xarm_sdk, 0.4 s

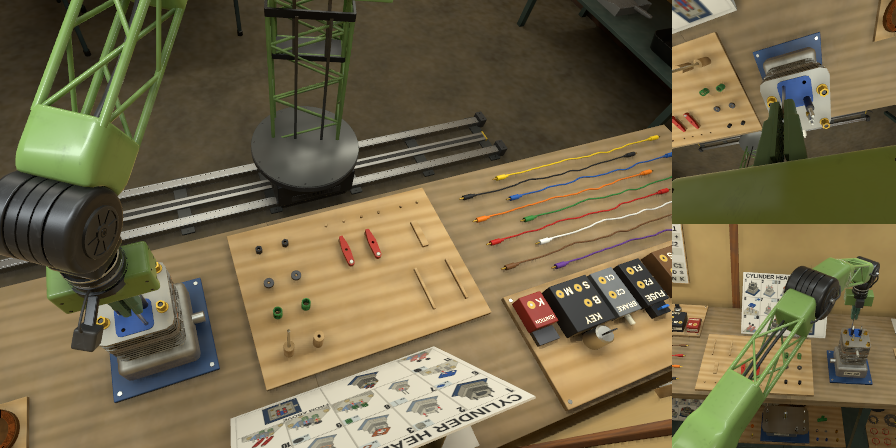R 1110 -270 250, 0 0 -100, 30 -95 0, 4. Base. Camera 1339 -40 864, -53 9 -85, 4 100 9
arm.set_servo_cartesian([1109.6, -270.4, 249.6, 179.9, 0.1, 17.7])
arm.set_gripper_position(32)
base.move(0.0, 0.0, 0.0)

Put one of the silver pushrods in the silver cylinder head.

arm.set_servo_cartesian([1109.8, -270.4, 200.5, 179.8, 0.0, 17.8])
arm.set_gripper_position(0)
base.move(0.1, -0.1, 0.0)
